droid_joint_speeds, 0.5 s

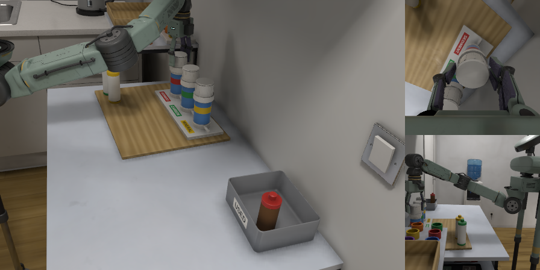R joints 22 108 -78 67 -78 108 -78, 804 137 171, 0 0 -100, 80 60 0, 68. Torso joints 612. Base. Camera 427 -1079 652, 32 78 -53, 94 -33 8

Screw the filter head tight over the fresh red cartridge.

[0.00, -0.01, 0.02, 0.01, -0.01, 0.01, -0.27, 0.60, 0.000, 0.000, 0.000, 0.000]
